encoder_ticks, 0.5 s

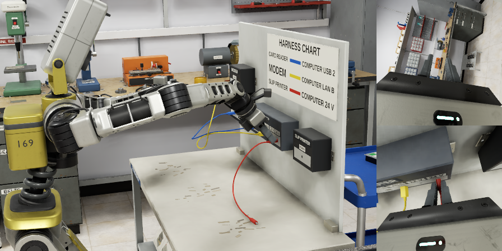R joints 107 15 -113 61 -97 56 -127, 689 -105 1008, 62 -1 -78, -1 -100 0, 11. L joints 57 55 -54 125 -18 -112 -18, 489 384 1112, 63 77 0, 0 0 -100, 31. Torso joints 370. Base. Camera -11 -1727 1514, 25 94 -25, 96 -26 -4
3262,2215,768,2742,941,2690,606,11,2697,2677,1435,3467,1846,776,1847,31,370,0,0,2048

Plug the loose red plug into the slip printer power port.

3264,2217,771,2745,946,2694,605,31,2697,2677,1435,3467,1846,776,1847,31,370,0,0,2048
